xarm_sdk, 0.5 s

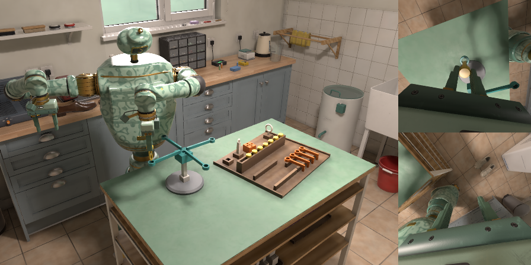R 336 -394 274, -1 0 -100, 1 -100 0, 60. L 551 17 254, 0 0 -100, -99 10 0, 25. Base. Camera 1694 -28 904, -87 18 -47, 21 98 -1
right.set_servo_cartesian([336.1, -393.6, 274.4, 179.9, 0.8, 0.8])
right.set_gripper_position(463)
left.set_servo_cartesian([551.0, 17.4, 254.0, 180.0, 0.1, -95.9])
left.set_gripper_position(196)
base.move(0.0, 0.0, 0.0)

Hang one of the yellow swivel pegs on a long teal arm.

left.set_servo_cartesian([551.3, 18.5, 225.1, 180.0, 0.2, -95.9])
left.set_gripper_position(0)
